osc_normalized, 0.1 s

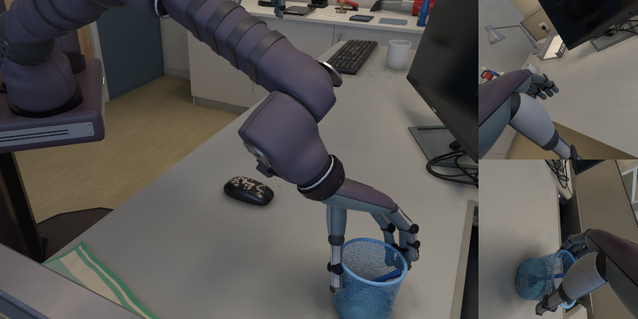R 540 -791 69, 7 -40 -91, 99 17 0, 88, tips 15 -7 143, 21 95 141, 4 96 141, -13 94 136, -27 96 121. L 608 -60 280, 0 0 -100, -100 0 0, 114, tips 15 24 137, 21 -109 141, 4 -109 141, -13 -110 136, -28 -111 118. Camera 250 -1169 510, 23 83 -50, 96 -27 0

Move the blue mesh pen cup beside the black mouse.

[0.000, 0.000, 0.000, 0.000, 0.000, 0.000, -0.23, 0.000, 0.000, 0.000, 0.000, -0.009, 0.001, 0.000, 0.000, 0.000, 0.000, -0.007, 0.000, 0.000, 0.000, 0.000, 0.000, 0.000, 0.000, 0.000, 0.000, 0.000, -1.00, 0.000, 0.000, 0.000, 0.000, 0.000, 0.000, 0.000, 0.000, 0.000, 0.000, 0.000, 0.000, 0.000, 0.000, 0.000]
